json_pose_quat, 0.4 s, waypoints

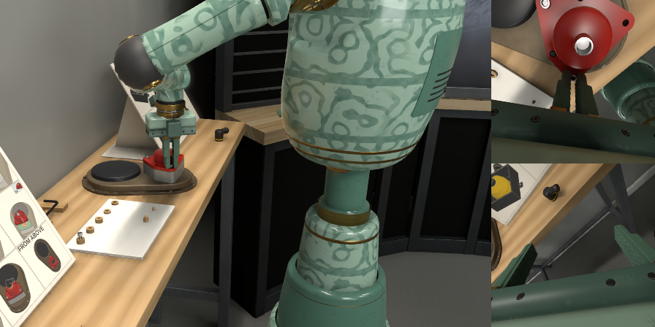R 324 -306 954, 73 29 -62, 4 -92 -39, 110. L 380 176 936, -1 0 -100, -61 -80 0, 8. Base. Camera -426 1113 1422, 50 -79 -37, -84 -55 4
{"right": {"position": [0.324, -0.306, 0.954], "rotation": [0.191, -0.897, 0.062, -0.394], "gripper": 0.110}, "left": {"position": [0.380, 0.176, 0.936], "rotation": [0.000, -0.948, 0.320, 0.003], "gripper": 0.008}, "base": [0.000, 0.000, 0.000]}

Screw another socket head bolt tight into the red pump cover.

{"left": {"position": [0.382, 0.176, 0.936], "rotation": [0.001, -0.784, 0.621, 0.002], "gripper": 0.023}}
